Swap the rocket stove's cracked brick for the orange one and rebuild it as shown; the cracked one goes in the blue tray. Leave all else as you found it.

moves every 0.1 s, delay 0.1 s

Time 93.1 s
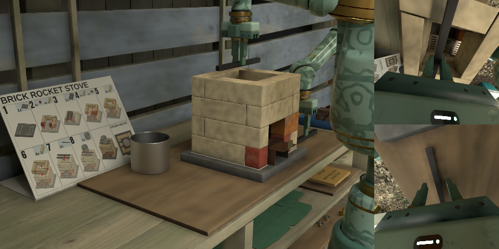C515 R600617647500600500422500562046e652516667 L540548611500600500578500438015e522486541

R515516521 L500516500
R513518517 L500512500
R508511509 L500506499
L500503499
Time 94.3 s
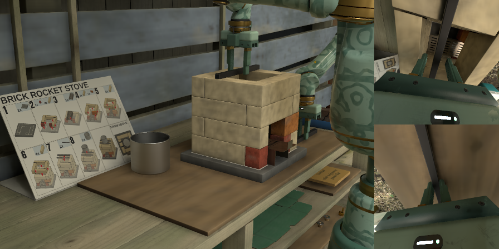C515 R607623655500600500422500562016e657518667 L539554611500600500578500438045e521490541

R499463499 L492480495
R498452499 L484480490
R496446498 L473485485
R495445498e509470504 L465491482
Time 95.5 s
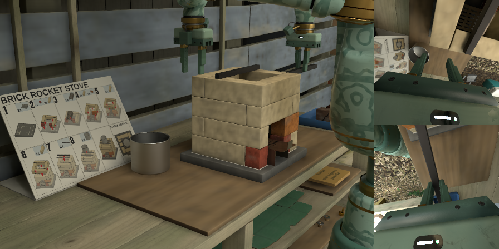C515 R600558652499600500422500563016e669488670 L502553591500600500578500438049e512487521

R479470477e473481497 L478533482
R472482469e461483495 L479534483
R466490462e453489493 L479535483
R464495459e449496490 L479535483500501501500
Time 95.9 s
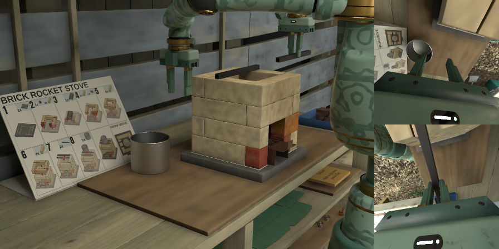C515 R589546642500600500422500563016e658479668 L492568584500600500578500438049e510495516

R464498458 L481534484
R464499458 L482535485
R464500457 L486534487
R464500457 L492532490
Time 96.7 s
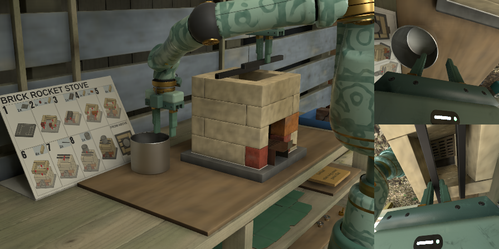C515 R557547606501600500422501563016e615479652 L483595575500600500578500437049e511511515

R489504487
R497501496
hold
hold
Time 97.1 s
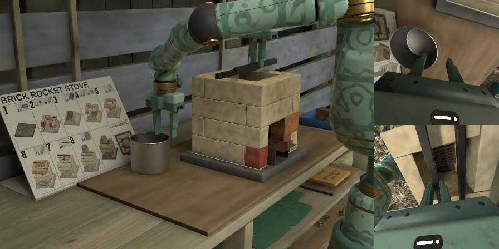C515 R553548602500600500422500563016e608481646 L483595575499600500578500437049e512511515

R500504500 L499507499
R501509501 L498516498
R501511501 L498525497
R501511500 L498529498
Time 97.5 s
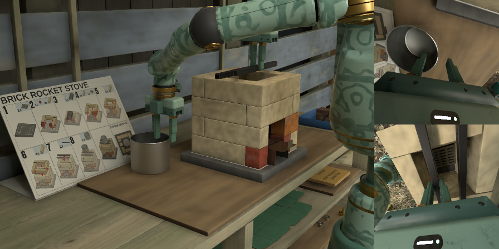C515 R553551602500600500422500563016e608482647 L482600575500600500578500437049e512514516

R501510500 L499526499
R500507500 L499520499
R500503500 L500511499
hold
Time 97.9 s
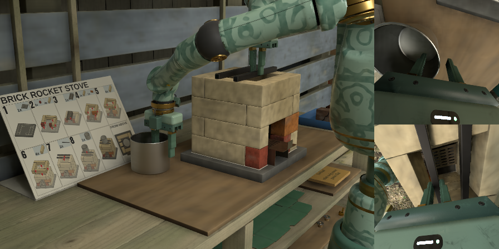C515 R553555602500600500422500563016e608485647 L481611574500600500578500437049e516521520

hold
R500502500500500500530 L500499500500500500460
L500499500500500500460
L500499500500500500460
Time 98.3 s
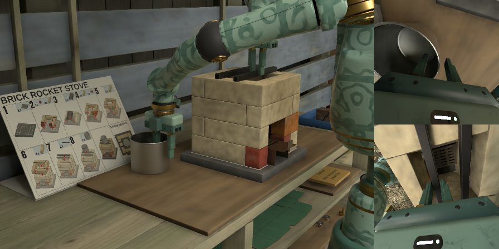C515 R553555602500600500422500563036e608485647 L481611574499600500578500437026e516522520

L501499500500500500489
R501498499 L501498500
R501490499 L500489500
R502483501 L500478500
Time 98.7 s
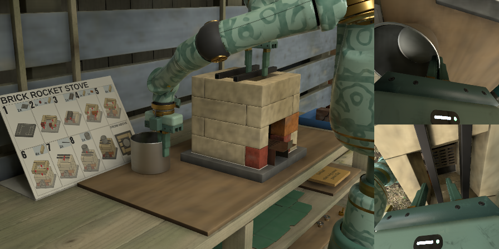C515 R553555602500600500422500563046e607485647 L482610574500600500578500437003e516521520

R508481507 L503465497
R515483513 L507456494
R523487520 L511450494
R530491525 L515449495
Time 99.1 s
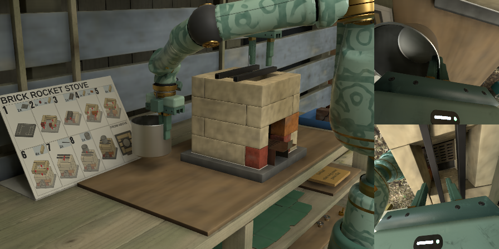C515 R557547606499600500422500563046e612480650 L483594573499600500578501437003e511512514

R534495527 L518449496
R536497527 L519450497
R536498527 L520450497
R536499526 L521450498
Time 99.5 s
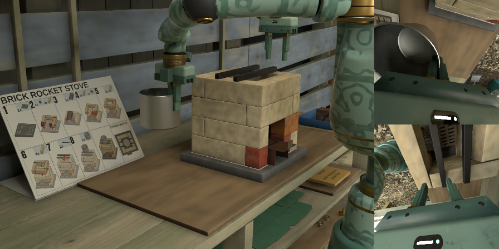C515 R572545618499600499422499563046e627478660 L491572571499600500578501437003e508498505

R536499526 L521450498
R536499527 L521451498
R536499527 L522451500
R536499527 L524452501
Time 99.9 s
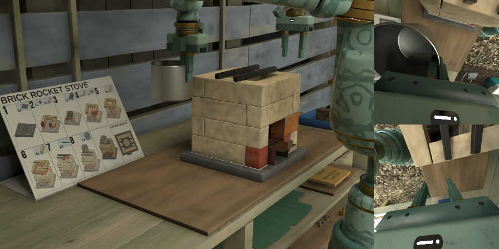C515 R588545629499600499422500563046e646478666 L500551570499600500578501437003e509487500

R536499527 L528455505
R536499527 L533461511
R536500528 L539470518
R535500528 L543480522
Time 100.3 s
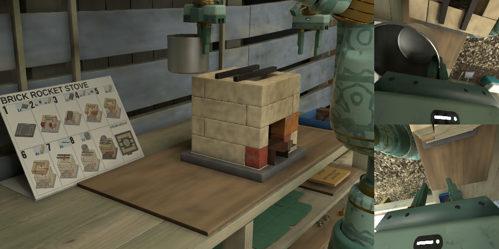C515 R604544640499600499422500563046e667480669 L513533573500600500578500437003e510477500

R534500526 L545489524
R532500525 L546494525
R526500520 L546497525
R519500515 L547499525
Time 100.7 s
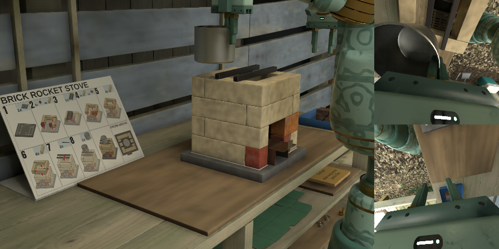C515 R618544651499600499422500563046e688485665 L533529584500600499578500437003e513473513

R510500508 L546501525
R504500502 L543503523
L535505519
R500499500 L526506514
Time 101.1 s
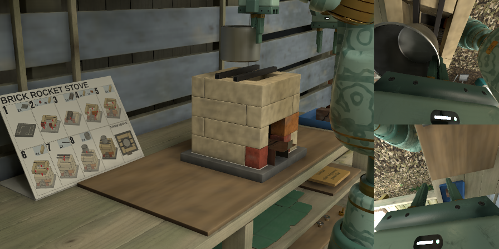C515 R622545654500600499422500563046e694488663 L552530594499600499578500437003e518473529

L514503507501499500500
hold
hold
hold
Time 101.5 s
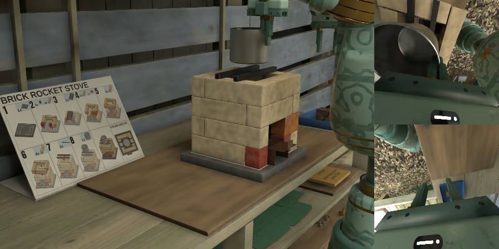C515 R622544654500600500422500563046e694488663 L558531597500600500578500438003e521474535

L500499500
hold
hold
L499499500
hold
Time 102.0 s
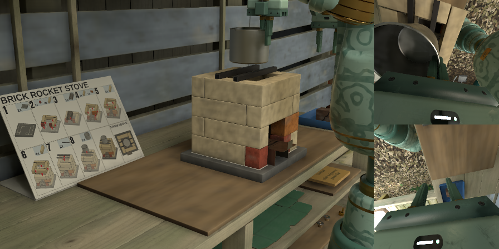C515 R622544654500600500422500563046e694488663 L558531597500600500578500438003e521474535

hold
hold
L500508499
L500516498
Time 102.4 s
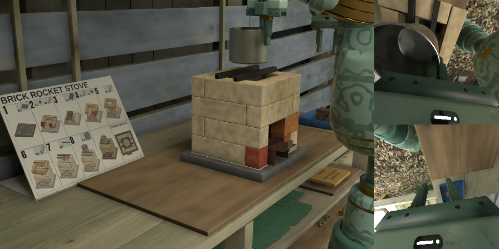C515 R622544654500600500422500563046e694488663 L557532597500600500578500438003e521474535

L500516499
L500512500500500500540
L500507499500500500540
L500502499501500500527
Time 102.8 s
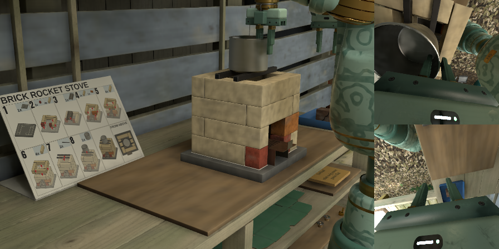C515 R622544654500600500422500563046e694488663 L557538597500600499578500438038e520478535

hold
hold
hold
L501498500
L500487500
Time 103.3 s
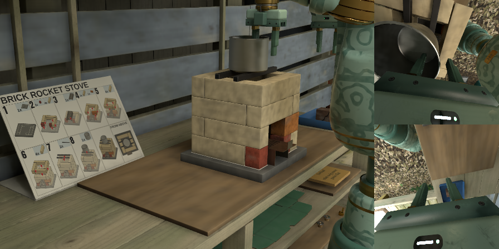C515 R622544654500600500422500563046e694488663 L557538597500600500578500438050e520478535

L500476499e502489498
L500469498e503485497
L498468494
L492475481
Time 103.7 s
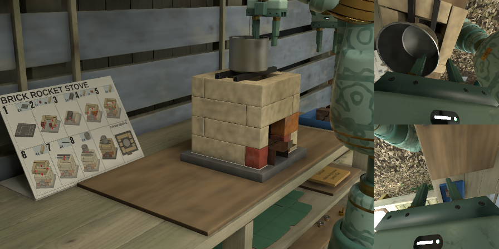C515 R622544654500600500422500563046e694488663 L557530596500600501578500438050e520474534

L486483468
L481490457499500500500
L478494452
L478497450
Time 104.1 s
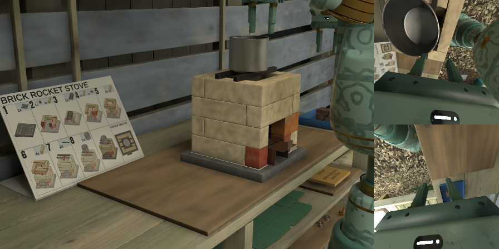C515 R622544654500600499422500563046e694488663 L551521584500600501578500438050e516469520

L478498450
L478498450
L478498450
L478499450
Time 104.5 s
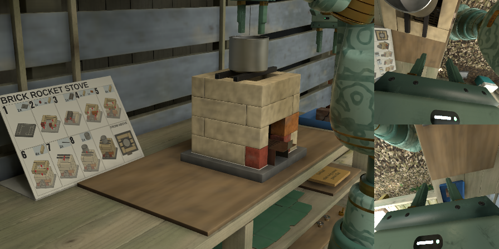C515 R622544654500600499422500563046e694488663 L541520563500600501578501438050e512470496

L479499452
L483499460
L487500471
L493500484
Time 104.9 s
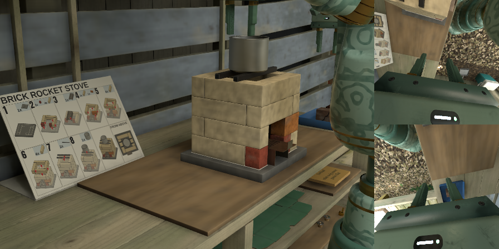C515 R622544654500600500422500563046e694488663 L532520543500600501578500438050e515474473

hold
hold
hold
hold
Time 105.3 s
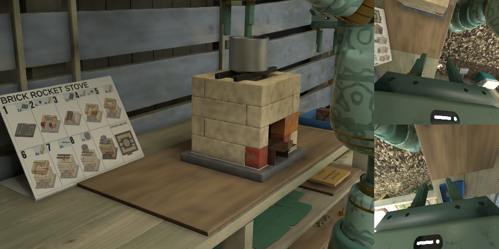C515 R622544654500600500422500563046e694488663 L530520539500600500578500438050e517476469

hold
hold
hold
hold
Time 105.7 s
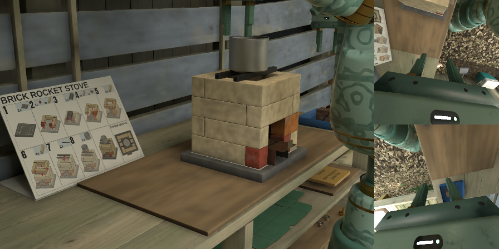C515 R622544654500600500422500563046e694488663 L530520539500600500578500438050e517476469

hold
hold
hold
hold
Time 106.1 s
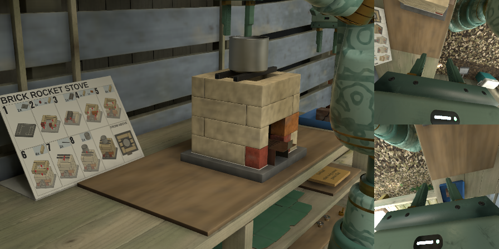C515 R622544654500600500422500563046e694488663 L530520539500600500578500438050e517476469

done
